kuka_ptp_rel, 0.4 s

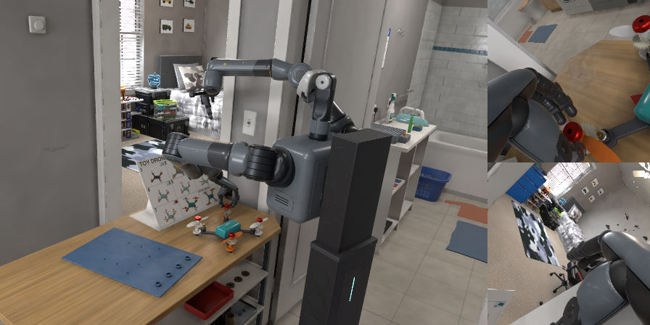R joints 142 21 -134 58 -75 70 -110, 685 -27 470, 24 -36 -90, 86 -36 37, 96, tips 17 -13 122, 29 106 123, 6 107 125, -18 107 121. L joints 82 43 -104 82 -40 40 98, 499 -22 85, 3 1 -100, 25 97 1, 33, tips 17 -22 123, 26 -72 125, 6 -72 125, -13 -40 67. Torso joints 634. Base. Camera -718 1024 828, 70 -64 -32, -65 -75 8

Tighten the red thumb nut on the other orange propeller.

L: PTP_REL {A1 0.11, A2 -0.06, A3 0.05, A4 -0.15, A5 -0.06, A6 0.42, A7 -0.47}
L: GRIP(20.1)
L: SET_thumb({thumb_x 0.0, thumb_y -3.2, thumb_z 0.0})
L: SET_index({index_x -0.2, index_y 6.8, index_z 0.0})
L: SET_middle({middle_x 0.0, middle_y 6.4, middle_z 0.1})
